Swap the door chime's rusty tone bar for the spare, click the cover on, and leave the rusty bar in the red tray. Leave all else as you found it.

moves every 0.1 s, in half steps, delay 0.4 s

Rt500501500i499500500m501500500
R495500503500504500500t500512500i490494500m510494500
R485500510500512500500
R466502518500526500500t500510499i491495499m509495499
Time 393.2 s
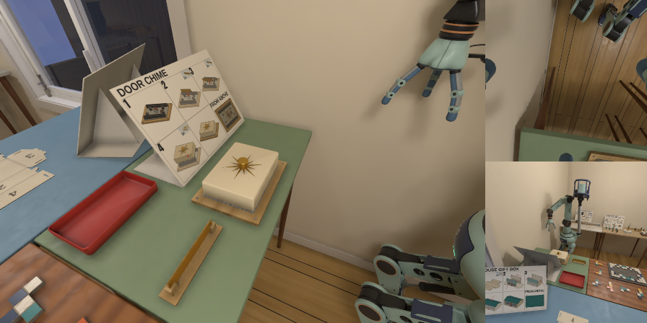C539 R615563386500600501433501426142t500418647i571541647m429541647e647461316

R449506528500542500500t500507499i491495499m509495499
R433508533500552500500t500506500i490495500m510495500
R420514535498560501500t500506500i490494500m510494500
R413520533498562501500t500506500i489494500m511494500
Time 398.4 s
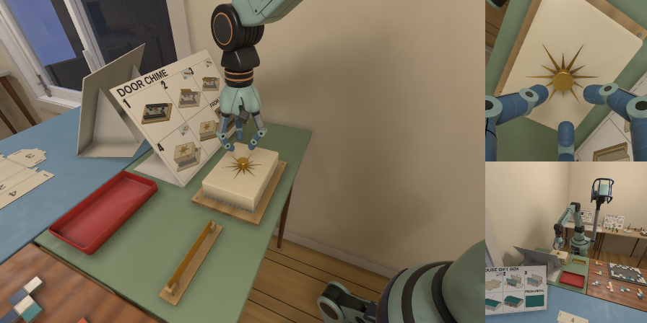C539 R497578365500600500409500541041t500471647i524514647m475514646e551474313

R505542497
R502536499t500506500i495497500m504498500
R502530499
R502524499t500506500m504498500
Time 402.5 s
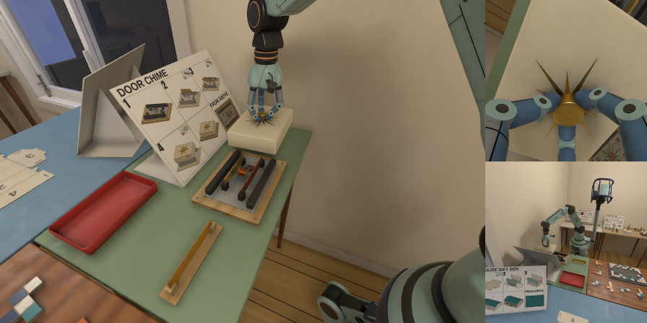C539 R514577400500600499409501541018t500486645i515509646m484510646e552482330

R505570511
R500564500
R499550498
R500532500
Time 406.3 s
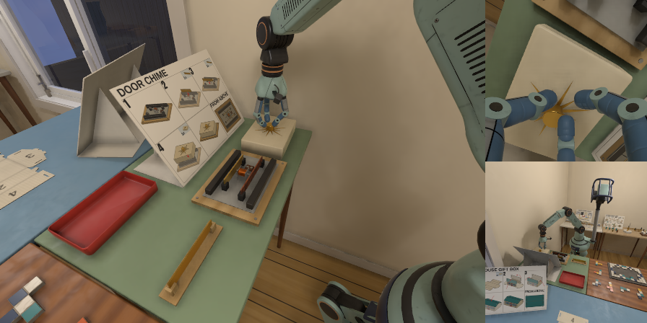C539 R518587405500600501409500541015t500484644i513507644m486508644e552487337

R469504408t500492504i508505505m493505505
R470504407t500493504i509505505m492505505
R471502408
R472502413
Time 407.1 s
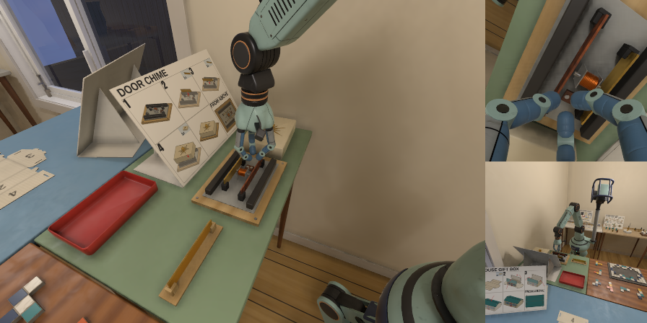C539 R504589364500600500409500541014t500485646i514507646m487507646e551474315

Ri500500501
hold
hold
hold
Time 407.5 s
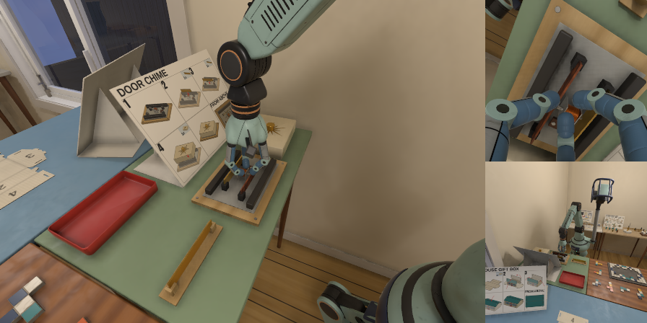C539 R500590353501600500409501541016t500484647i514508646m486508646e551472310

hold
hold
R499502498
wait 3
R500516500
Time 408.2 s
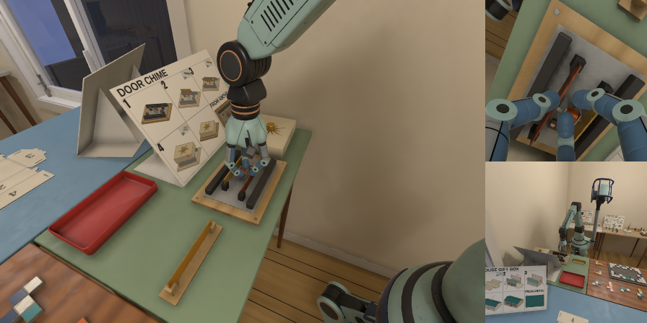C539 R500590353501600500409501541016t500484647i514508647m486508646e551472310

R500530500
R500536500
R499534498t500505500i495497500m504498501
R499532498
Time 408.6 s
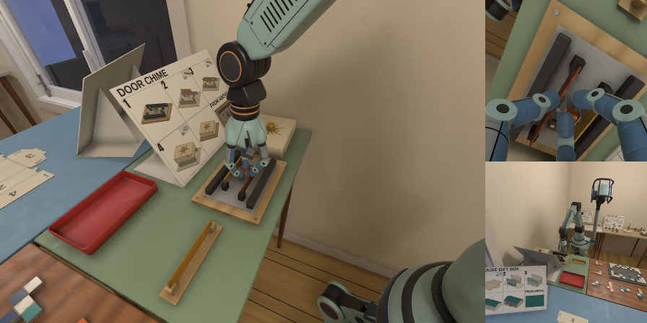C539 R500590352501600500409500541016t500484647i514508647m486508646e551472310

R500526500t500505500i495497500m505498500
R502514499t500505500i494497499m506497499
Rt500501500i499499499m506497499
R500500500m505496499
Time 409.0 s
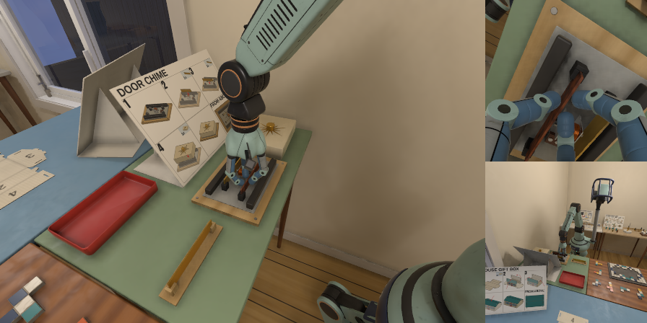C539 R499598352501600500409501541012t500486647i512507647m487507647e548475313

Rt500502499i498497499m502497499
Rt500516492i481488488m516489488
Rt500529481i467480471m530481472
Rt500536472i461476457m537476457
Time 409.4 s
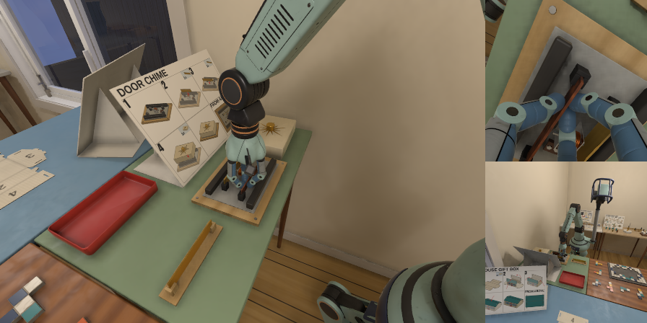C539 R499601352501600500409501541005t500489647i509506647m492506647e546476314

Rt500534472m537477457
hold
hold
R500486500t500533474
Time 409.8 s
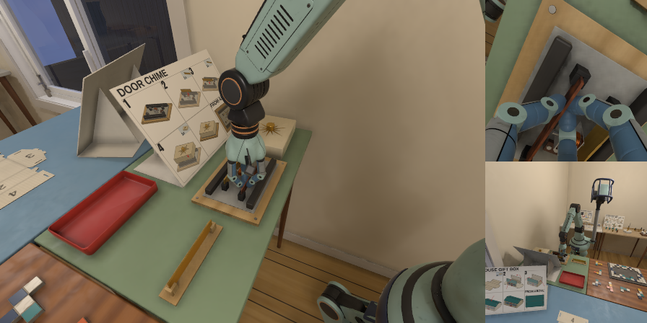C539 R499601352501600500409501541000t500492646i505505646m495505646e546476314

R500472500
R500462500
R499456498
R486446490
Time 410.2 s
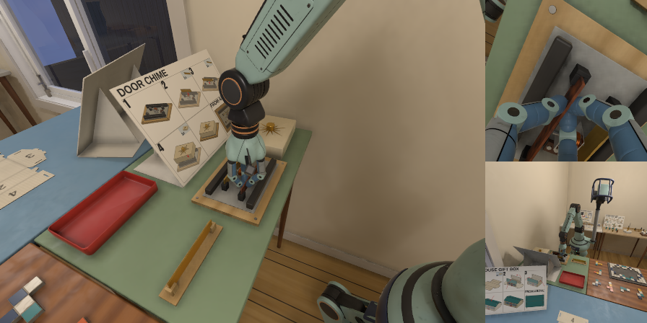C539 R499600352501600500409501541000t500493646i504505645m495505646e546476314

R470442477500498500500
R446464457
R427488443
R418500437
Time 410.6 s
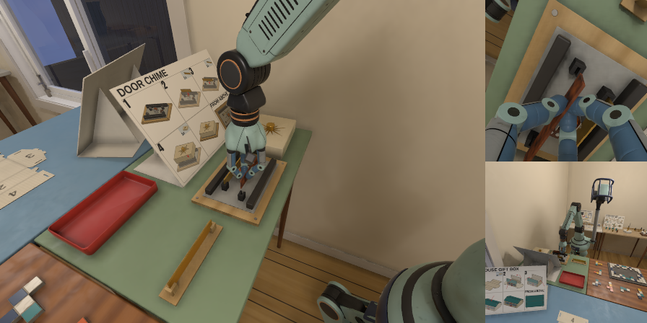C539 R499592352500600500409500542000t500493646i504505645m495505646e549473311

R416502434
R414502438499500503500
R412502446501500504500
R407502457502500506500
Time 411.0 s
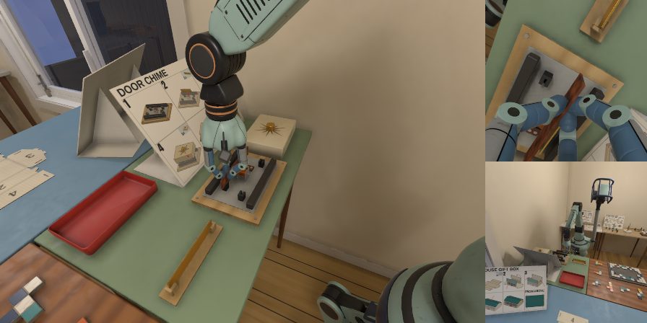C539 R486585342501600500409500541000t500493646i504505645m495505646e548473307

R403502467503500508500
R402502480503500512500
R398502489506500515500
R397502502506500515500
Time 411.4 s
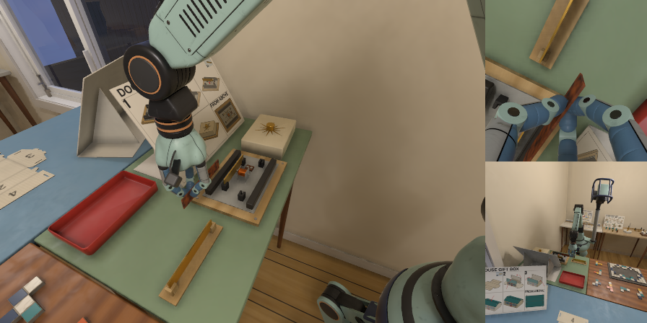C539 R467585330499600501409499541000t500493646i504505645m495505646e539477305

R396502511507502517500
R398502517508502519500
R398500517508500519500
R396502518508500519500
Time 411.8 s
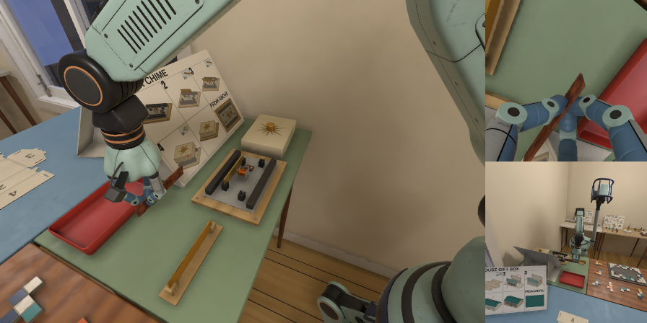C539 R445586326491600504409490541000t500493646i504505645m495505646e527485304

R401506519508500519500
R416516516507500517500
R436528512506500513500
R462536509504500509500
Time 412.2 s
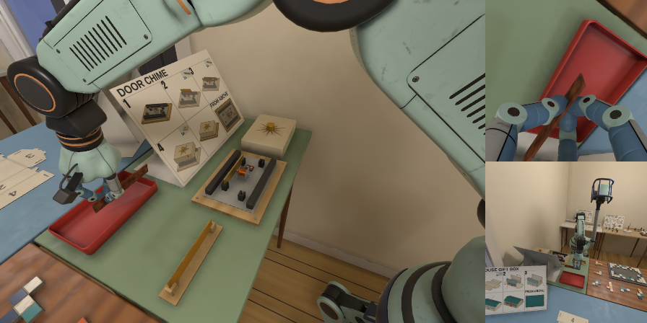C539 R422586329480597509411478541000t500493646i504505645m495505646e516496304

R486536505
R499522503
R501508502
hold
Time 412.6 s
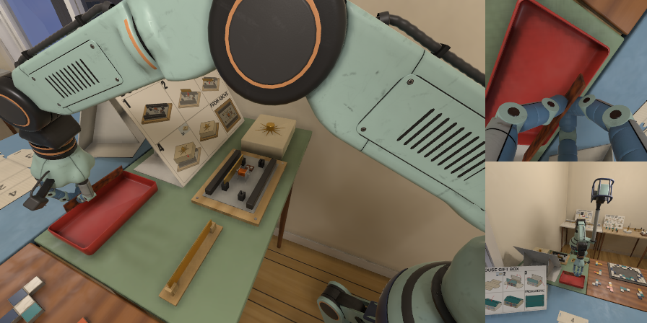C539 R406590332471595513414468540000t500493646i504505645m495505646e507510304

hold
R502516503
R505536504
R504546502502498499500
R501546502
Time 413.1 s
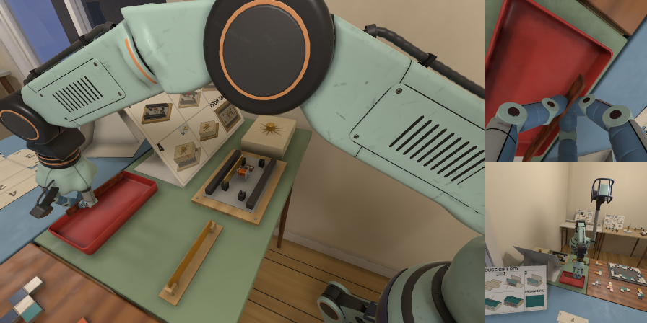C539 R405594332469594514415466540000t500493646i504505645m495505646e506512304

R500536500
R500522500
R500510500
hold
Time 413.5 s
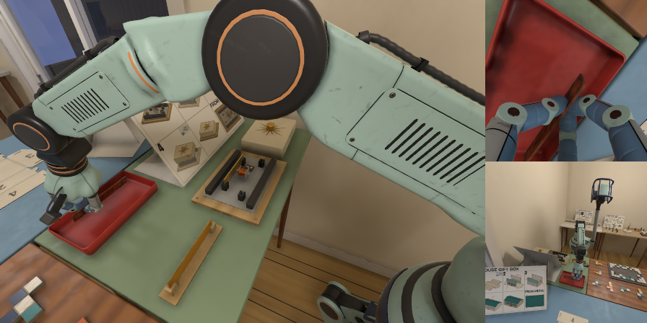C539 R406601333469594514414466539000t500493646i504505645m495505646e505514305

hold
Rt500518488i478486482m522486482
R500500500t500499500i499500500m501500500
Rt500498500i502501500m498501500
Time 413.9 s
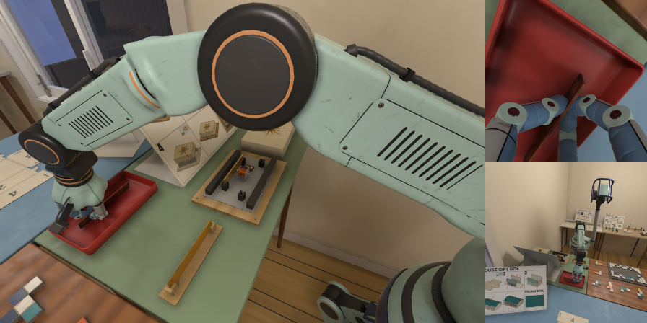C539 R405606333469594514414466538000t500493646i504505645m495505646e504517305

Rt500497500i503502500m497502500
Rt500495500i506502500m495502500
R500498500t500493500i506502500m495501500
R500482500m495501500
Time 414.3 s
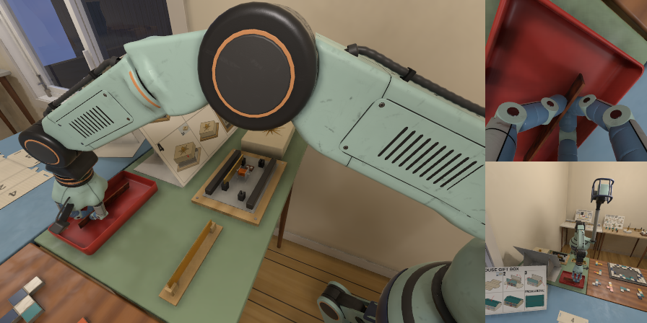C539 R405606333469594514414466538000t500492646i505506646m494506646e504517305

R500460500i503500500
R503440498t500501500
R511432495499500498500t500501500
R535444481497500495500
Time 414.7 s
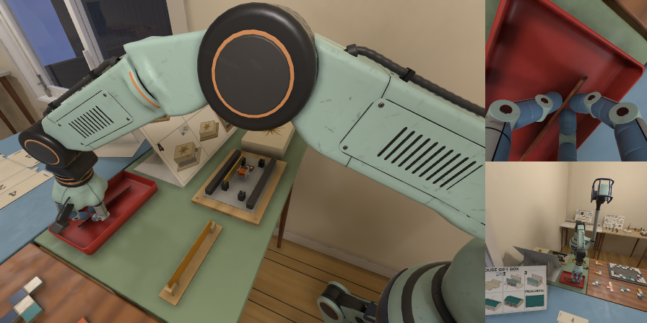C539 R405606333469594514414466538011t500485646i510508646m490508646e504517305

R561462466496500491500
R580482458494500487500
R588496452493500486500
R593504451494502485500
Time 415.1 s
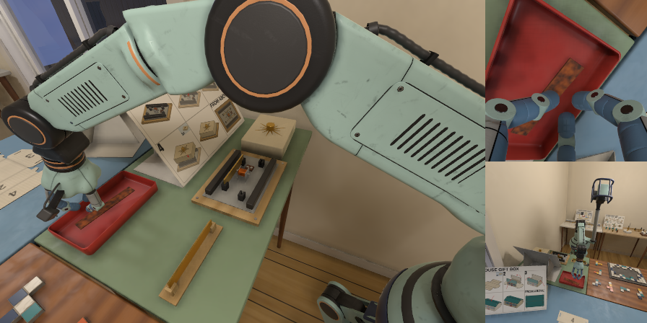C539 R407595332469594514414466539015t500484646i513508646m487508646e506511304

R594506450493500483500
R593506449493500483500
R593506449493500483500
R592506450494500485500
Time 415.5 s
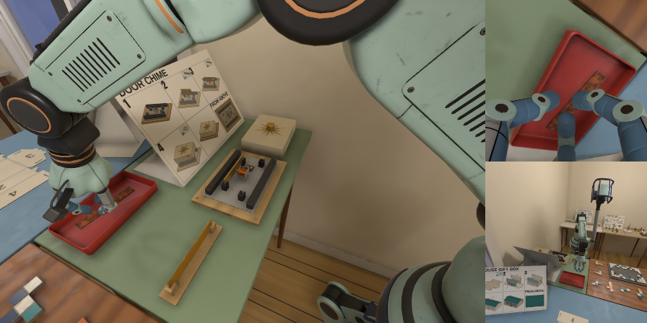C539 R422590323476597510412474540016t500484646i513508646m486508646e516496302

R592504450493500486500
R590504451493500486500
R582506456494500485500
R564504466494500487500
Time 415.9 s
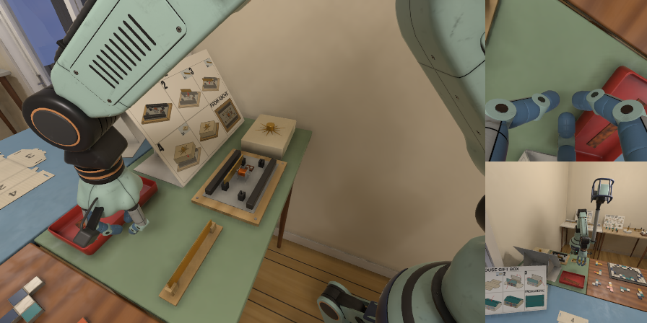C539 R443591312487599506410486541016t500484646i513508646m486508646e525485298

R542502476496500491500
R521502488
hold
hold
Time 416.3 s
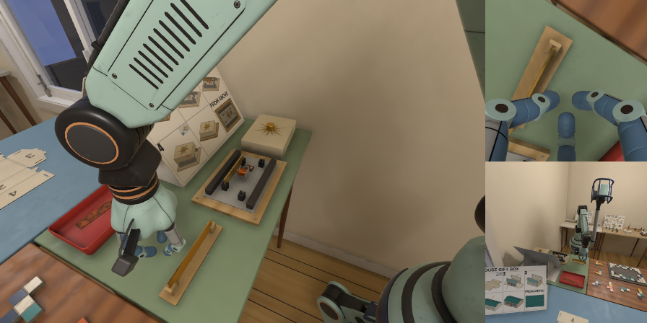C539 R462592302496600502409496541016t500484646i513508646m486508646e533478296

hold
R498516501
R497532499
R496538498
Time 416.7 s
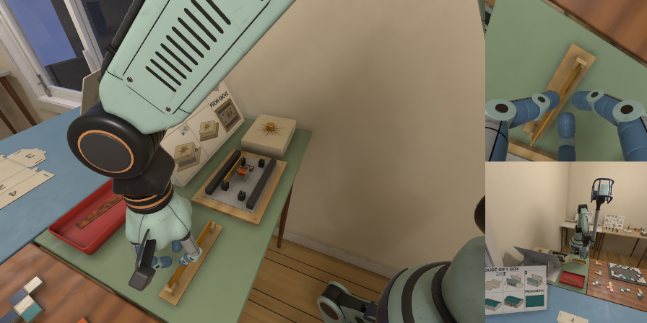C539 R468592298500600500409500541016t500484646i513508646m486508646e536476295

R497534499t500504500i497498500m503498500
R498530501
R500526500t500504500i497498500m503497500
R500516500t500504500i496498500m504497500
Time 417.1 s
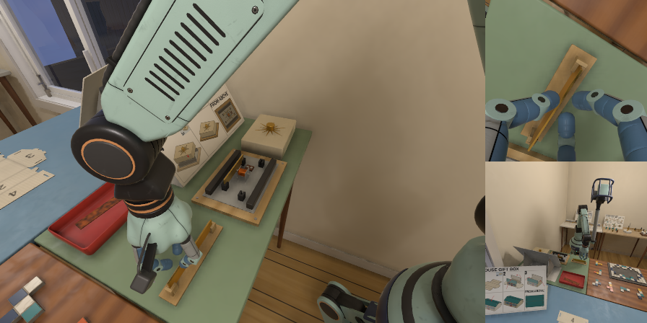C539 R467596298500600500409500541016t500484646i513508646m486508646e533478295

Rt500504500i497498500m504498500
Rt500499500i496498500m504498500
Rt500499500i501500500m504497500
Rm505496500
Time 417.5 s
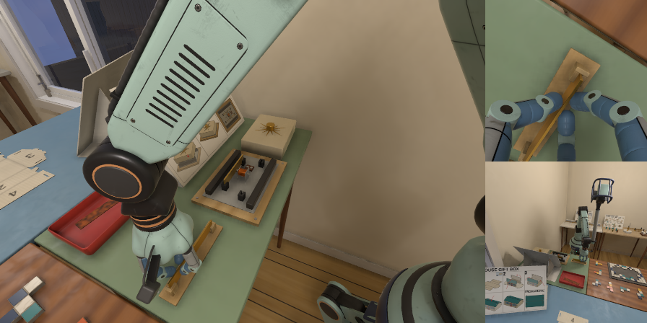C539 R467603298500600500409500541009t500488646i511506646m489507646e530481295

Rt500508497i492494495m508494495
Rt500521488i475485481m524485480
Rt500532477i463479464m535479461
Rt500534473i462478458m537478456
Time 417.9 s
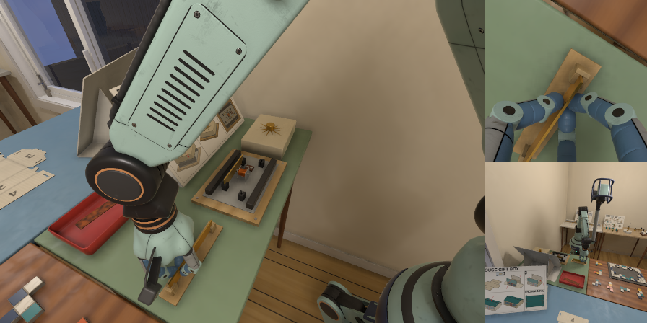C539 R467603298500600500409500541005t500488647i508506647m492505647e529481296

Rt500533474i463478459
R502496499m536478458
R502484499
R500470500
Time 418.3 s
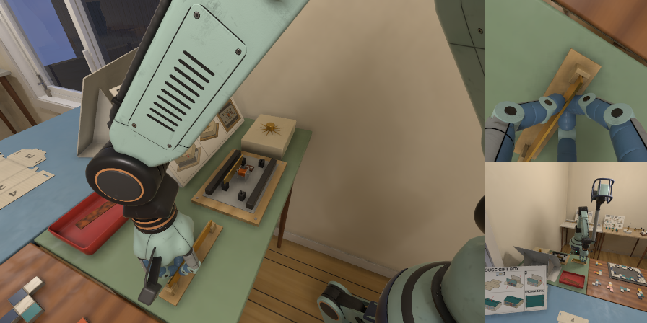C539 R467603298500600500409500541000t500491646i506504645m496504646e529481296

R500456500
R502448503
R514448524
R529454550
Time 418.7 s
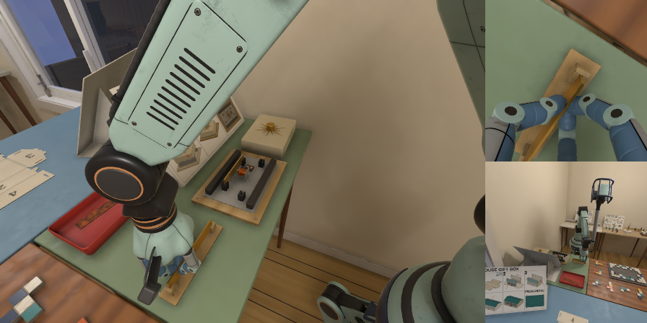C539 R467602298500600500409500541000t500492645i505504645m496504646e530480295

R542472573
R551492586
R554500594
R555500595
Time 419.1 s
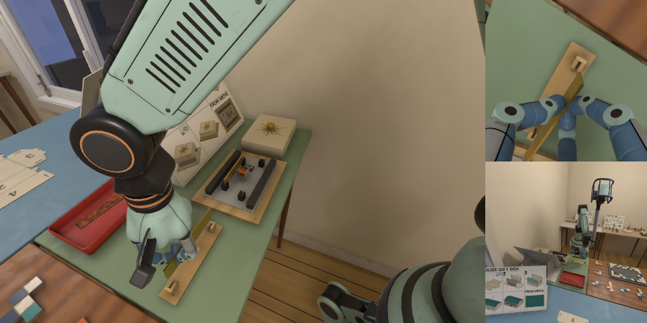C539 R468592300500600500409500541000t500491645i505504645m496504646e536476295

R555500595
R557500594
R555500591
R552500590
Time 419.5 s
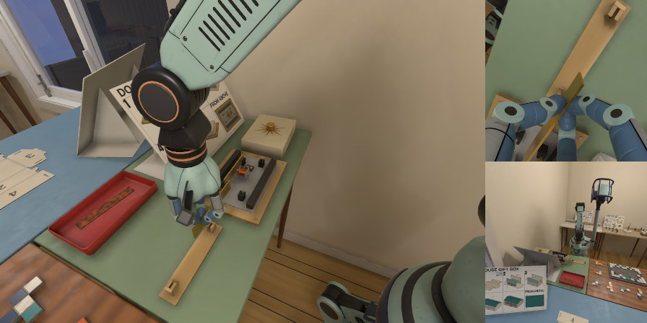C539 R479588318500600499409500541000t500492645i505504645m496504646e544472300

R546506578
R535514558
R518524534
R505528511
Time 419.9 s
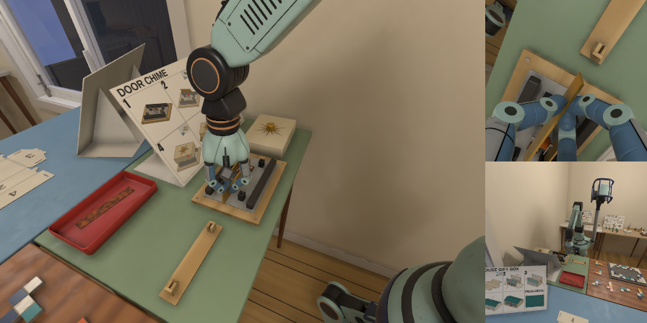C539 R491588338500600499409500541000t500492645i505504645m496504646e550471305

R501520502
hold
hold
hold
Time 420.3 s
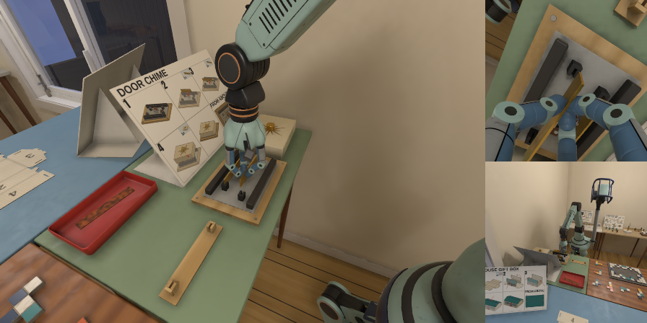C539 R499590351500600499409501541000t500492645i505504645m496504646e550473310

R498510501499500503500
R497518502498500504500
R498516501
R500510500
